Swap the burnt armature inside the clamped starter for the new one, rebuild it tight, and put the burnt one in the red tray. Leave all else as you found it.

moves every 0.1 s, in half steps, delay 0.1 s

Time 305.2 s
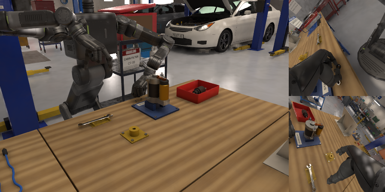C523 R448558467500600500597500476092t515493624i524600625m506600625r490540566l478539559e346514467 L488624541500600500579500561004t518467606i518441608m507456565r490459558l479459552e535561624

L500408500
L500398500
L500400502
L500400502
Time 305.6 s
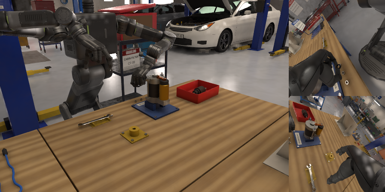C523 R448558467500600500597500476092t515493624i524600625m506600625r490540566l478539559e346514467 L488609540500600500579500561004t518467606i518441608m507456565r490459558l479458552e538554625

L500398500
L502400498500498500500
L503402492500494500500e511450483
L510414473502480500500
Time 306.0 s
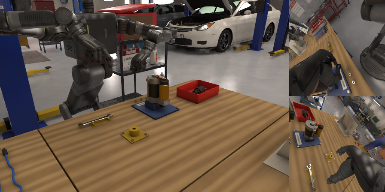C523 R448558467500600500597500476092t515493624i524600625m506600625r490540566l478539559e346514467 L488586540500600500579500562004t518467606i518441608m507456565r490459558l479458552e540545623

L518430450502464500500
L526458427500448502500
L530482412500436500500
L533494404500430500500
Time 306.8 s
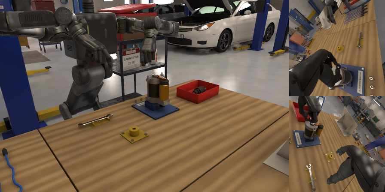C523 R448558467500600500597500476092t515493624i524600625m506600625r490540566l478539559e346514467 L497571513499600501523499597004t518467606i518441608m507456565r490459558l479458552e540535603

L514518464498472500500
L509526483500484500500
L505530495
L500520500498498498500
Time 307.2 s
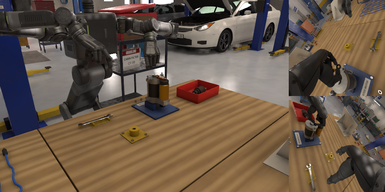C523 R448558467500600500597500476092t515493624i524600625m506600625r490540566l478539559e346514467 L501574502499600501496499600004t518467606i518441608m507456565r490459558l479458552e538536596

hold
hold
Lt499498499r500499499
hold
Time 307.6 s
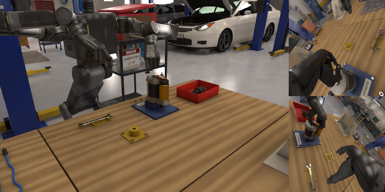C523 R448558467500600500597500476092t515493624i524600625m506600625r490540566l478539559e346514467 L501577502500600500495500600004t518467606i518441608m507456565r490459558l479458552e538538595

L506504503e501496504
L508508503
L507506505
hold
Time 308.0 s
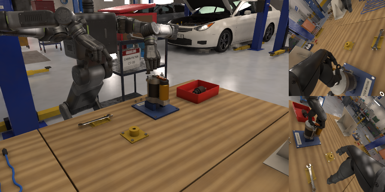C523 R448558467500600500597500476092t515493624i524600625m506600625r490540566l478539559e346514467 L502578502500600500495500600004t517467607i518441608m507456565r490458557l479458552e538537596

hold
hold
L500500502
L500502502
L500502502
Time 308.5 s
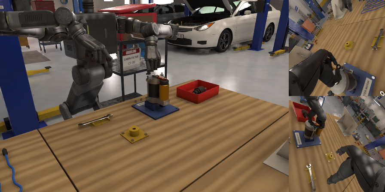C523 R448558467500600500597500476092t515493624i524600625m506600625r490540566l478539559e346514467 L502578502500600500495500600004t517467607i518441608m507456565r490458557l479458552e538538596

L500502502
L499504504
L499510504
L500512502
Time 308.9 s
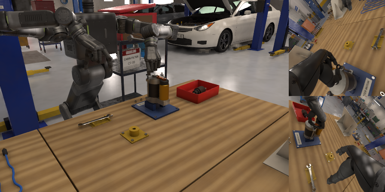C523 R448558467500600500597500476092t515493624i524600625m506600625r490540566l478539559e346514467 L502579502500600500495500600004t517467607i518441608m507456565r490458557l479458552e538538596

L500512502
L500512502
L499512504
hold
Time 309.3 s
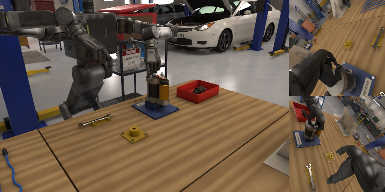C523 R448558467500600500597500476092t515493624i524600625m506600625r490540566l478539559e346514467 L502582502500600500495500600004t517467607i518441608m507456565r490458557l479458552e538540596

hold
L500498502
hold
Li501504498
Lt500499500i500501500
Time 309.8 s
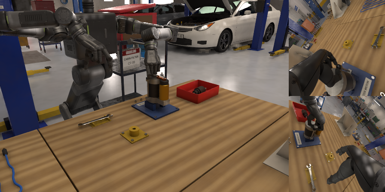C523 R448558467500600500597500476092t515493624i524600625m506600625r490540566l478539559e346514467 L502584502500600500495500600004t517467607i518441608m507456565r490458557l479458552e538541596

L501498504500498500500t500501500i500499500
Lt500502500i500498500
Lt500503500i500497500
L500498502t500507501i499492500m500501504r500501502l500502502
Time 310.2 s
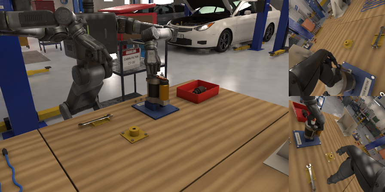C523 R448558467500600500597500476092t515493624i524600625m506600625r490540566l478539559e346514467 L502584502500600500495500600005t517468607i519440608m507456565r490458557l479458552e538541597

L500494502t500505501m500500506r500503504l500502504
L500478502t500503500m500500506r500502506l500501504
L500458502t500500499m500500505l500500502
L500448502m500500504r500499503l500500502
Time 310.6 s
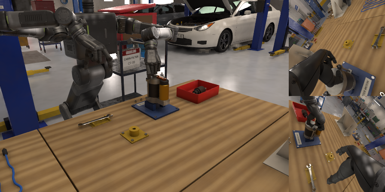C523 R448558467500600500597500476092t515493624i524600625m506600625r490540566l478539559e346514467 L502582502500600500494500600014t517474607i518433608m507456570r490460561l478460556e538540596

L499446504r500500502
L499448504r500500502l500500502
L499454504
L500472502
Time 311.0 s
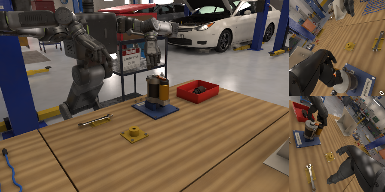C523 R448558467500600500597500476092t515493624i524600625m506600625r490540566l478539559e346514467 L502571502500600500495500600014t517474606i518432608m507456574r490460565l478460558e538535595

Lr500500501l501501501
L502498502
hold
hold
hold
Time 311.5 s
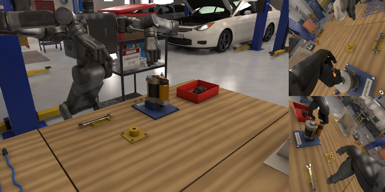C523 R448558467500600500597500476092t515493624i524600625m506600625r490540566l478539559e346514467 L502568502500600500495500600014t517474606i518432608m507456574r491460566l479461559e538533595

Lt500501501i499499502
Lt501506509i498492511
Lt500519517i497477517
Lt500530516i499470513
Lt500529507i500476504
Lt498520499i501487499
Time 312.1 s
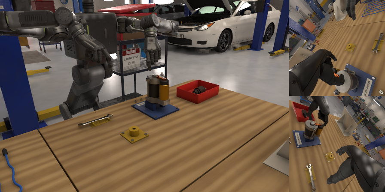C523 R448558467500600500597500476092t515493624i524600625m506600625r490540566l478539559e346514467 L502568502500600500495500600044t518492624i514409625m507456574r491460566l479461559e538533595

Li500493499
Lt498504499
hold
hold
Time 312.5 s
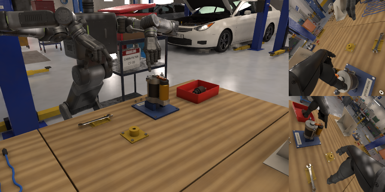C523 R448558467500600500597500476092t515493624i524600625m506600625r490540566l478539559e346514467 L502568502500600500495500600071t516512623i515395624m507456574r491460566l479461559e538533595

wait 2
Lt500490501i500505501
Lt500484501i500511501
Lt500484501i500512501
Lt500487500i500508499
Lt500487500i500509499
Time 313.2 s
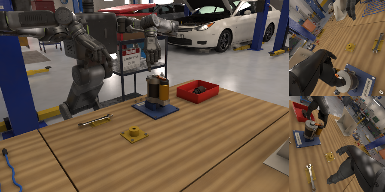C523 R448558467500600500597500476092t515493624i524600625m506600625r490540566l478539559e346514467 L502568502500600500495500600051t516498624i515407626m507456574r491460566l479461559e538533595

Lt500486500i500511500
Lt500487500i500512500
Lt500490500i500512500
Lt500492500i500512500
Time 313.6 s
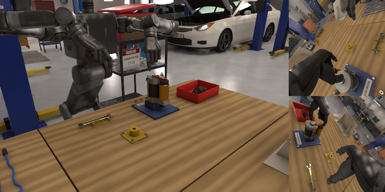C523 R448558467500600500597500476092t515493624i524600625m506600625r490540566l478539559e346514467 L502568502500600500495500600029t515482624i515419625m507456574r491460566l479461559e538533595

Lt500493500i500512500
Lt500498499i500504499m500500499r500500499
Lt500501500i500501500m499500500r499500500
Lt500501500i500501500
